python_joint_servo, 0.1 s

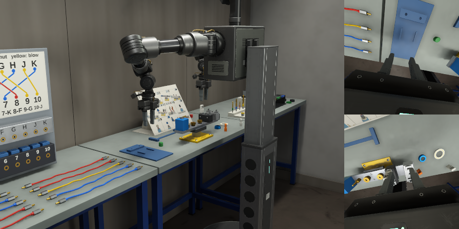R joints 96 16 -117 137 -68 -14 28, 335 -147 215, 0 0 -100, -1 -100 0, 41. L joints 92 73 -122 134 -67 -20 -34, 301 420 177, 0 0 -100, -1 -100 0, 41. Torso joints 931. Base. Camera -866 1745 613, 59 -77 -22, -79 -61 -1
right.servo_j([1.670, 0.271, -2.037, 2.386, -1.191, -0.247, 0.486])
right.gripper.move(0.041)
left.servo_j([1.604, 1.269, -2.128, 2.338, -1.169, -0.352, -0.585])
left.gripper.move(0.041)
torso.move(0.931)
base.move(0.000, 0.000, 0.000)

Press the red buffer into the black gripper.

right.servo_j([1.678, 0.449, -2.074, 2.372, -1.176, -0.252, 0.289])
left.servo_j([1.615, 1.277, -2.125, 2.346, -1.180, -0.344, -0.582])
torso.move(0.927)
